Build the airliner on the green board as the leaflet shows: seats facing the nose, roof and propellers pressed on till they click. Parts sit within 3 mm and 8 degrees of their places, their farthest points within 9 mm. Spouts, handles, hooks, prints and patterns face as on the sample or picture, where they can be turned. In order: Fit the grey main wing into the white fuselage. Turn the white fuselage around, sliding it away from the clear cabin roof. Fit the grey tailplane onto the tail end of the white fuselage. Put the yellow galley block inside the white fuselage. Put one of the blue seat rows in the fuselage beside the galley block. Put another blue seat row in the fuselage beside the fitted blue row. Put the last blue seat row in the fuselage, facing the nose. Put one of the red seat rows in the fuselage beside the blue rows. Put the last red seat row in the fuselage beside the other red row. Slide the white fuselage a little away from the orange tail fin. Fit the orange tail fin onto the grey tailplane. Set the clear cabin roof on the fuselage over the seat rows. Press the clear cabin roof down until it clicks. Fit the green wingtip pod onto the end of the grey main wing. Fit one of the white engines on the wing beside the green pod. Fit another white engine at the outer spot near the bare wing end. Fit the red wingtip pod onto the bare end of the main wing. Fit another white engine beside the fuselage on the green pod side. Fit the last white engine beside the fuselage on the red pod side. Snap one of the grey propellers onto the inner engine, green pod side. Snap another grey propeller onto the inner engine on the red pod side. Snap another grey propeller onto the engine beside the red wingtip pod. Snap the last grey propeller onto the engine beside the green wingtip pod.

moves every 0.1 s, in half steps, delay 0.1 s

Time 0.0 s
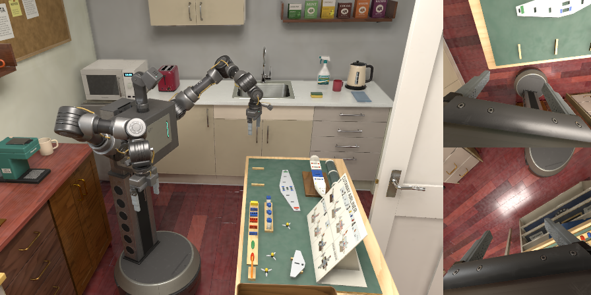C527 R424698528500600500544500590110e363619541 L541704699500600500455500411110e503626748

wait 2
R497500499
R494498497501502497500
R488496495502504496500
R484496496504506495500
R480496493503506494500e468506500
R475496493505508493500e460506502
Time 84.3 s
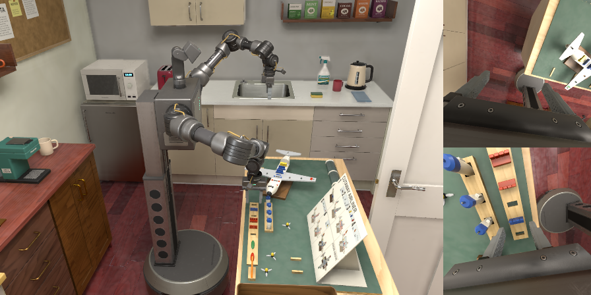C527 R533752596500600500401500510051e511654547 L568675761500600500493500400110e514597790

R502514499502500499500
R504528500502502499500
R502542499
R500546500
R498540501
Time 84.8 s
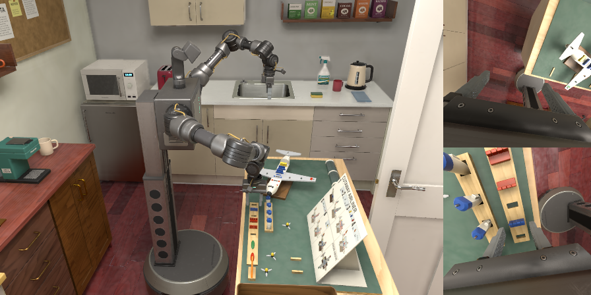C527 R533759596500600500401500511051e512660547 L568675760500600500493500400110e514597790

R500528500
R500514500
hold
hold
R500500500500500500479
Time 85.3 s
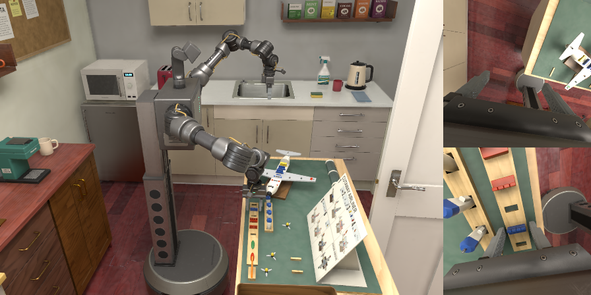C527 R533763596500600500401500511051e512662547 L568675760500600500493500400110e514597790

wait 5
R500500500500500500493
R500500500500500500504
hold
hold
hold
hold
R500478500
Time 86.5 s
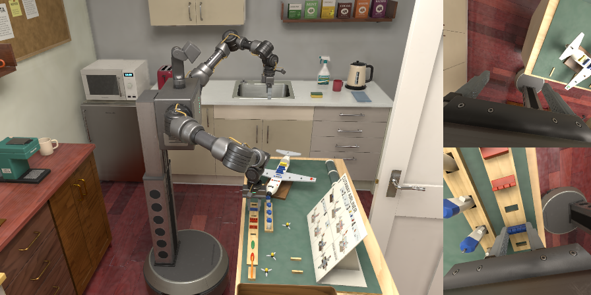C527 R533763596500600500401500511036e512662548 L568675760500600500493500400110e514597790

R502454503500494500500
R513424518500470500500e514444508
R525408536500440500500e526428524
R536404551498414501500
R545412562498398501500
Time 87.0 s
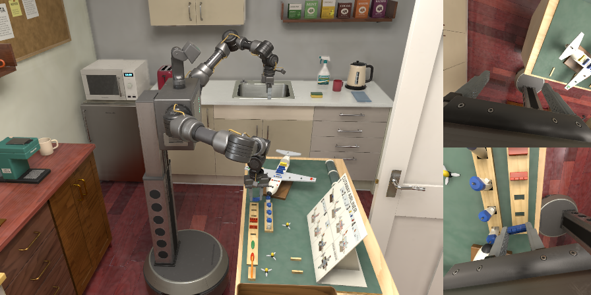C527 R537745601500600501403500476036e516649551 L568675760500600500493500400110e514597790

R547426565500392500500
R546438564500392500500
R545450562500390500500e535450565
R545458562500388500500
R546466564502388499500
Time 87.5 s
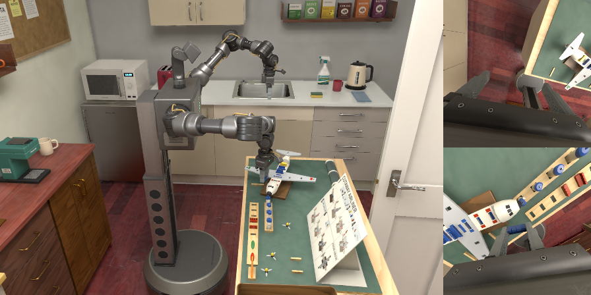C527 R549730617499600500463500407036e525637567 L568675760500600500493500400110e514598790

R547474565502390499500
R546486564499392498500
R548494563499388498500e528482576
R548506563500388500500e525486580
R546518564502390499500e525496583
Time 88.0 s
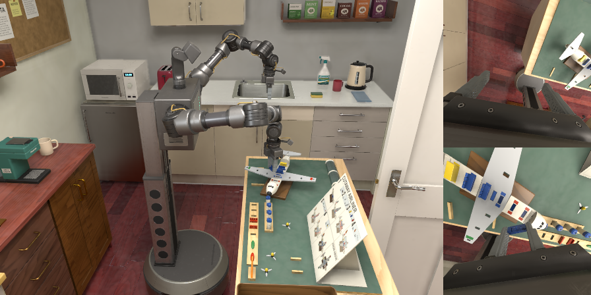C527 R561727633499600500555500416036e533632586 L568675760500600500493500400110e514598790

R541540559502400499500
R536556551502410499500
R522562531500442500500
R510554510
R503534501499494498500
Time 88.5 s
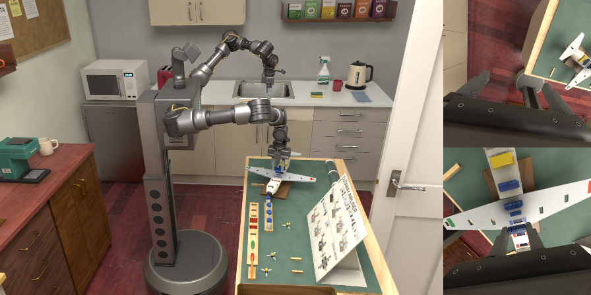C527 R568740643499600499593500463036e537638600 L568675761500600500493500400110e513598790

R499514498
R498500501502500499500
hold
R500498500
R501504497
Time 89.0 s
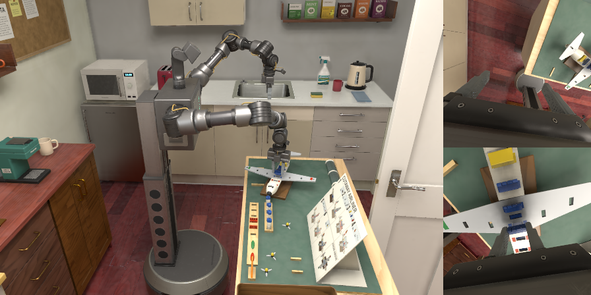C527 R568741643500600500593500463036e538640600 L568675760500600500493500400110e514598790

R501512497
R499516498
R498516501
R498514501
R500514500
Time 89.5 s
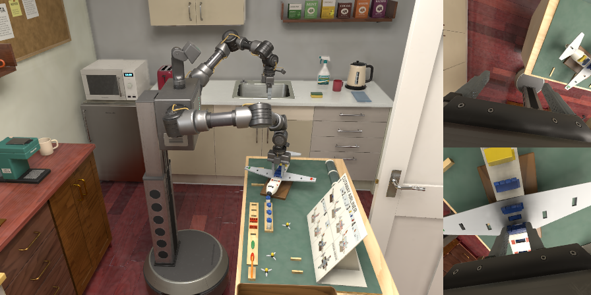C527 R568745643500600500593500463036e538642600 L568675760500600500493500400110e514598790

R499514498
R497514499
R497510499
R497510499
hold
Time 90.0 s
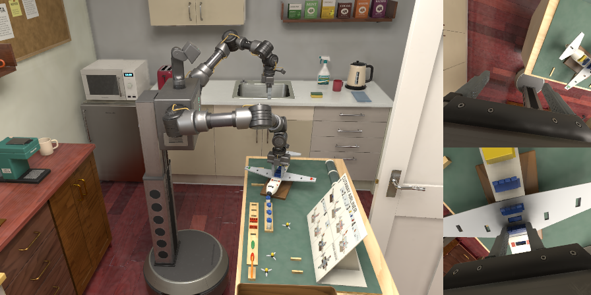C527 R568746643500600500593500463036e538643600 L568675760500600500493500400110e514598790

hold
R498504501
R498500501500500500510
hold
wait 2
R500496500
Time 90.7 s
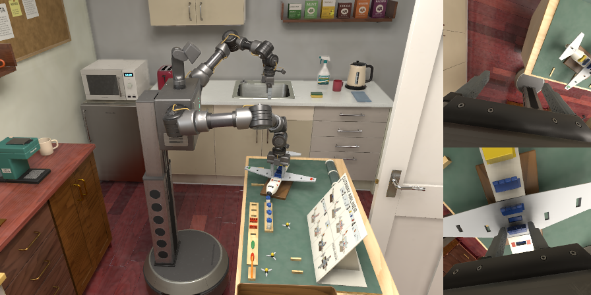C527 R568746643500600500593500463046e538643600 L568675760500600500493500400110e514598790

R500480500
R498462497500500500505
R492446482500498500500
R480440461500496500500
R462448430500492500500
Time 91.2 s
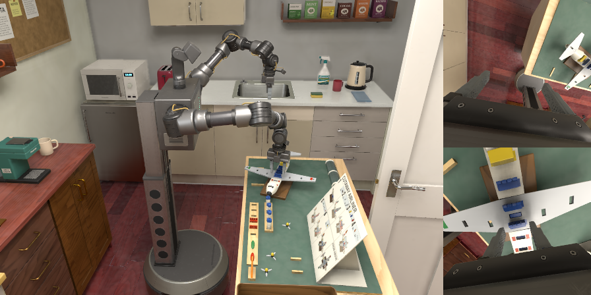C527 R567738641500600500593500464051e536636595 L568675761500600500493500400110e514598790

R447464404500490500500
R438480385501488502500e454468393
R436492382501486502500
R435502383499486503500
R436510385498486501500e437522384
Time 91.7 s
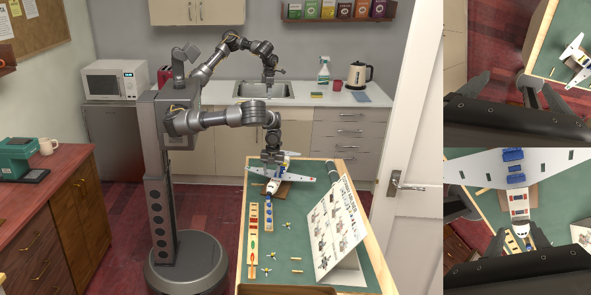C527 R553731616500600500596500473051e524629569 L568675760500600500493500400110e514598790

R437518384500488500500
R437526384500488500500e421544387
R438534385500488500500e419550399
R439544390498486501500e413558405
R448556406498488501500e426560427
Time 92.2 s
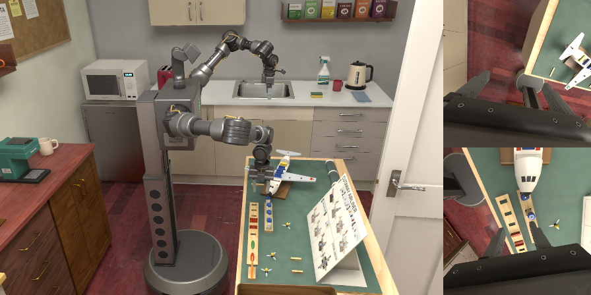C527 R538737588500600500599500484051e504640542 L568675760500600500493500400110e514598790

R458564423498492501500
R476560454500496500500
R488552479
R498530497e500526500
hold
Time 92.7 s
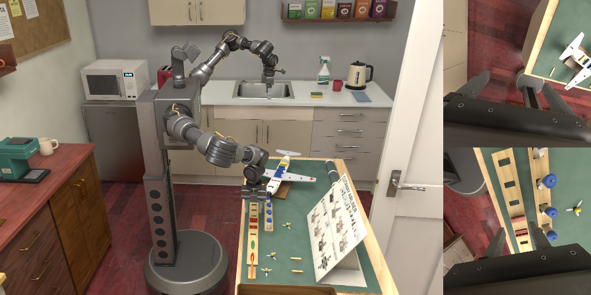C527 R530751574500600500599500489051e496650535 L568675760500600500493500400110e514597791

hold
hold
hold
R503514501
R504530500
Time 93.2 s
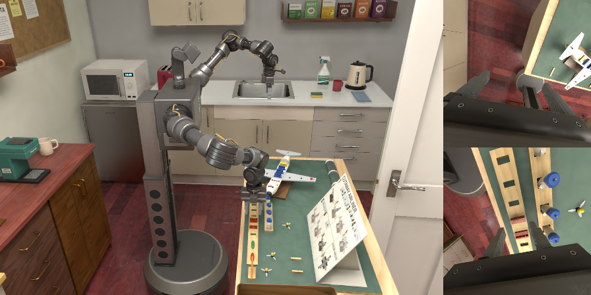C527 R530752574500600500599500489051e497651535 L568675760500600500493500400110e513598790

R503544501
R502546499
R499540498
R500528500
R498514501
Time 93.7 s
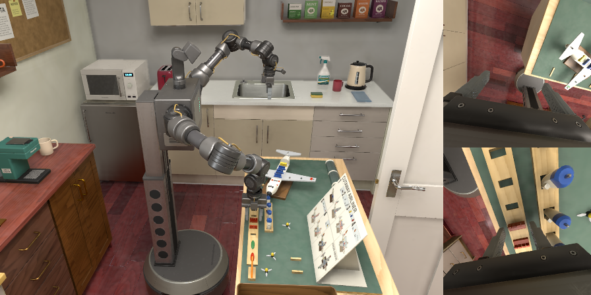C527 R531762574500600500599500489051e499657536 L568675760500600500493500400110e513598790

hold
R500500500
R500500500499500498479
hold
R500500500
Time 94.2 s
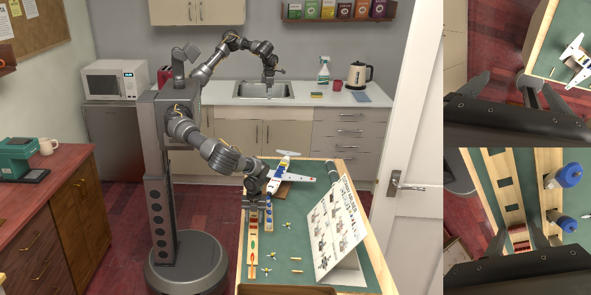C527 R531763574500600500599499489036e499658536 L568675760500600500493500400110e513598790

hold
hold
R500500500500500500493
R500500500500500500504
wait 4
R500478500
R503454505
R516430528500504500500
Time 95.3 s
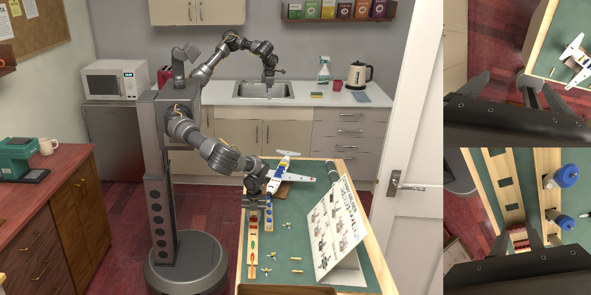C527 R531757575501600500599499489036e498656536 L568675760500600500493500400110e514598790

R528418553500508500500
R542416580501510502500e558446548
R552422597499514503500
R561432610498516501500
R564442615500516500500
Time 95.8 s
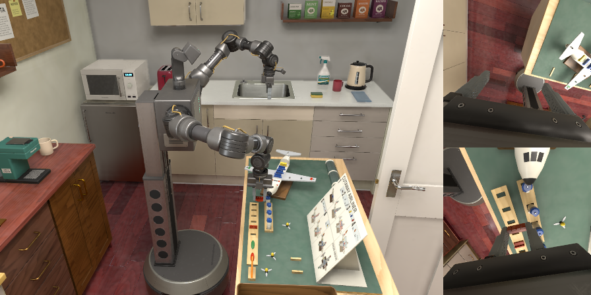C527 R542740594500600499598500479036e512644548 L568675760500600500493500400110e513598790

R564454618500516500500
R564462618500516500500
R566474621500516500500
R565488617500516500500e561492617
R555512600502514499500
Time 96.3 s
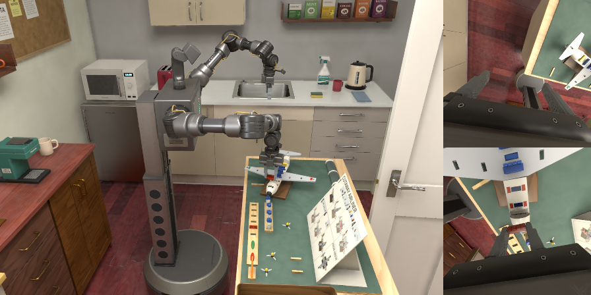C527 R558731623499600499594500466036e530639575 L568675760500600500493500400110e513598790

R542534577501512497500
R522550543
R509548516
R502532499
hold
